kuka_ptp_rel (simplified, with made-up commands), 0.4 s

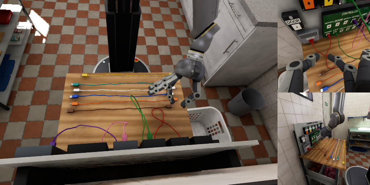R joints -6 55 27 117 81 -64 80, 623 150 992, 62 -28 -73, -43 -90 -2, 24, tips 0 -25 176, 30 121 161, 0 22 178, -30 124 158. Torso joints 966. Camera 862 -120 1565, -45 17 -88, 16 98 11

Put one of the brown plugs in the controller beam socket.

PTP_REL {A1 -1.31, A2 -5.24, A3 -1.17, A4 5.81, A5 14.31, A6 -3.58, A7 8.44}
SET_torso({t1 -1.7})
